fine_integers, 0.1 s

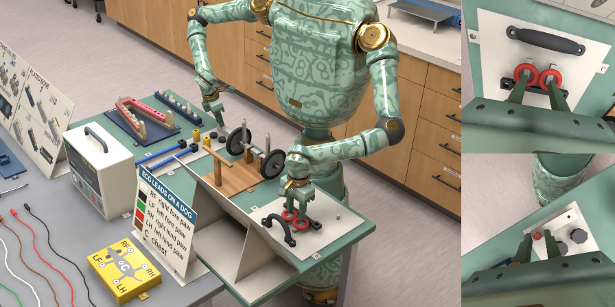R 232 -318 46, -23 10 -97, 42 91 -1, 26. L 467 274 51, 0 0 -100, -12 -99 0, 42. Base. Camera 1557 1097 1202, -58 -59 -56, -71 71 -2
23244,-31847,4584,-6171,-28197,-732,2559,46678,27395,5076,-31323,1822,-59,4235,0,0,0

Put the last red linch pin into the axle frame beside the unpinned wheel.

23260,-31833,4625,-6172,-28206,-738,0,46670,27398,5076,-31328,1822,-59,4235,-7,-2,0
